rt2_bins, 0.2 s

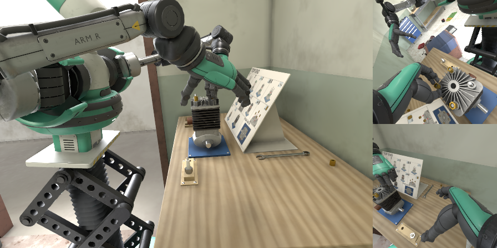R 420 -205 251, -8 57 -82, 99 15 0, 96, tips 15 -17 120, 21 111 121, 4 111 122, -13 112 119, -28 109 99. L 451 65 209, 0 1 -100, 35 94 1, 20, tips 15 -30 124, 24 -64 126, 6 -64 125, -10 -40 66, -22 -39 60. Base. Camera 374 -680 347, -4 95 -30, 100 1 -9

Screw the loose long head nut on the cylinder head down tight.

0 128 128 128 128 128 128 0 128 128 128 128 128 128 128 128 128 128 128 128 128 128 128 128 128 128 127 127 211 203 128 128 128 128 128 128 128 128 128 128 128 128 128 128 128 128 128 128
